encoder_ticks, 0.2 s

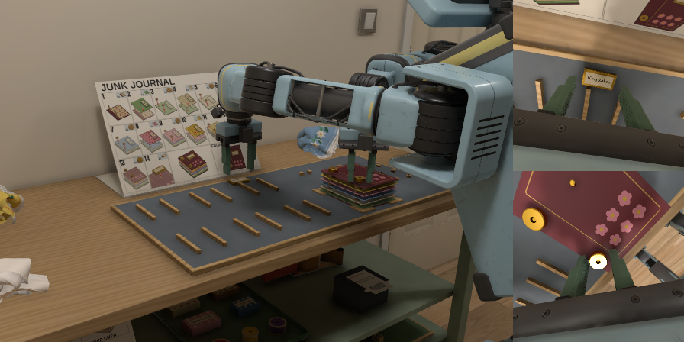R joints 126 -2 -96 100 95 -83 -37, 368 96 85, 0 0 -100, -66 -76 0, 32. L joints 123 26 -105 57 -80 81 -153, 655 244 54, -2 0 -100, -6 -100 0, 62. Torso joints 369. Base. Camera -486 1040 514, 76 -57 -32, -59 -81 3
3479,2020,952,3186,3125,1109,1624,32,3448,2343,854,2702,1141,2974,307,62,369,0,0,2048

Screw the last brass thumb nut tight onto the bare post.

3468,2022,962,3187,3116,1097,1316,32,3448,2343,854,2702,1141,2974,307,62,369,0,0,2048
